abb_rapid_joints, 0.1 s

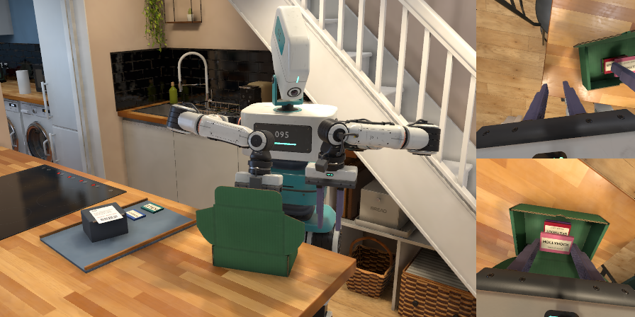R joints 109 10 -101 92 -87 79 79, 490 12 1021, 27 1 -96, -3 100 0, 74. L joints 105 44 -90 95 102 -100 52, 473 217 1063, 0 0 -100, -1 -100 0, 36. Torso joints 380. Base. Camera 1602 373 1608, -90 -33 -30, -34 94 -2
T_ROB_R: MoveAbsJ [109.1,10.4,-100.7,91.8,-86.6,79.5,79.3], vmax, fine, tool0;
T_ROB_R: g_MoveTo 74.5;
T_ROB_L: MoveAbsJ [105.3,43.6,-89.8,95.5,102.2,-99.6,52.5], vmax, fine, tool0;
T_ROB_L: g_MoveTo 36.0;
Set_torso [380.1];
Set_base [0.0,0.0,0.0];

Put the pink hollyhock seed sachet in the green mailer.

T_ROB_R: MoveAbsJ [105.9,10.2,-103.3,92.8,-90.1,76.5,81.1], vmax, fine, tool0;
T_ROB_R: g_MoveTo 72.5;
T_ROB_L: MoveAbsJ [106.5,41.1,-87.3,91.6,103.0,-103.0,37.6], vmax, fine, tool0;
Set_base [0.0,0.1,0.0];
